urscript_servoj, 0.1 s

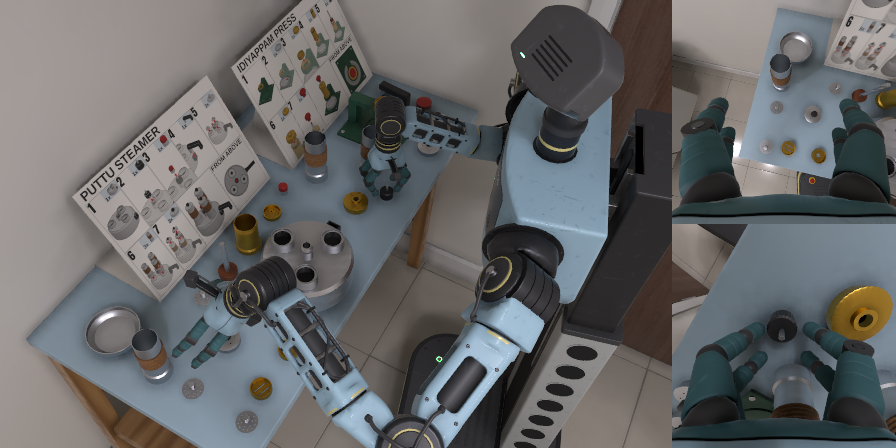R joints -6 20 -5 120 21 -111 -14, 362 -264 785, 0 0 -100, 87 49 0, 38, tips 19 -27 131, 19 27 131, -19 27 131, -19 -28 131. L joints 40 62 -28 113 56 -81 122, 555 322 1011, 58 -2 -82, -4 -100 0, 112, tips 19 66 131, 19 -66 131, -19 -66 131, -19 66 131. Torso joints 693. Base. Camera 187 820 2022, 16 -59 -79, -96 -26 0
servoj([-0.0964, 0.3564, -0.0804, 2.0931, 0.3684, -1.9311, -0.2512]) # right
rq_move(167) # right
set_thumb([0.019, -0.027, 0.131]) # right
set_index([0.019, 0.027, 0.131]) # right
set_middle([-0.019, 0.027, 0.131]) # right
set_ring([-0.019, -0.028, 0.131]) # right
servoj([0.6909, 1.0904, -0.4955, 1.9763, 0.9801, -1.4124, 2.1294]) # left
rq_move(0) # left
set_thumb([0.019, 0.066, 0.131]) # left
set_index([0.019, -0.066, 0.131]) # left
set_middle([-0.019, -0.066, 0.131]) # left
set_ring([-0.019, 0.066, 0.131]) # left
set_torso([0.693])
set_base([0.000, 0.000, 0.0000])

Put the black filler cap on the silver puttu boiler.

servoj([-0.1051, 0.3559, -0.0855, 2.0781, 0.3616, -1.9067, -0.2533]) # right
rq_move(187) # right
set_thumb([0.019, -0.022, 0.131]) # right
set_index([0.019, 0.022, 0.131]) # right
set_middle([-0.019, 0.023, 0.131]) # right
set_ring([-0.019, -0.023, 0.131]) # right
set_base([0.000, 0.000, -0.0001])
